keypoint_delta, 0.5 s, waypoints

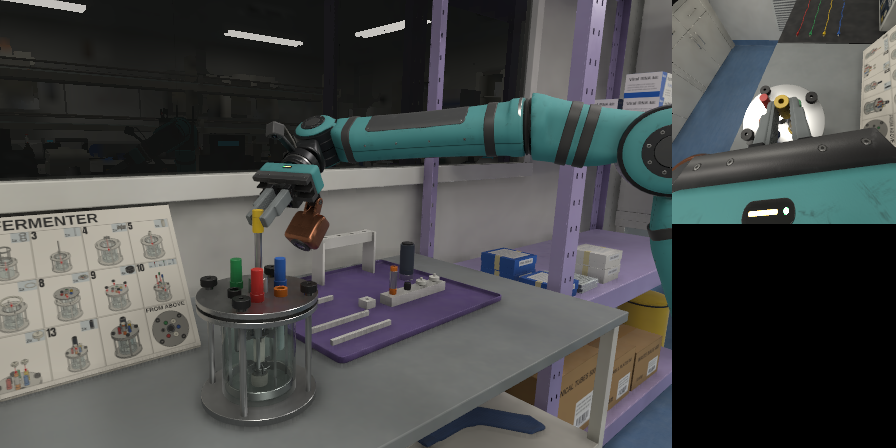R -120 129 728, -40 53 -75, -88 0 47, 17. Base. Camera 1212, 0 19 98, 100 -2 0

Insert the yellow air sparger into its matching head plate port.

R500508500485501508514501493 B500500500
